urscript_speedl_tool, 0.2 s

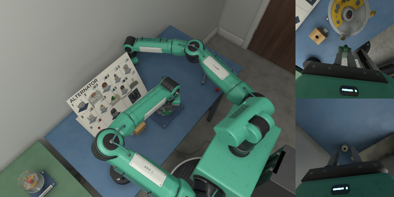R -121 1260 964, 0 100 0, 38 0 -93, 42. L 75 1099 570, 0 100 0, 100 0 -1, 17. Camera 1306, -2 87 50, 100 2 0

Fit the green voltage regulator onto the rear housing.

speedl(in_tool([0.001, -0.001, 0.001, 0.00, 0.00, 0.00]), a=5) # right
rq_move(158) # right
speedl(in_tool([0.121, 0.034, -0.056, 0.01, 0.00, -1.47]), a=5) # left
rq_move(255) # left
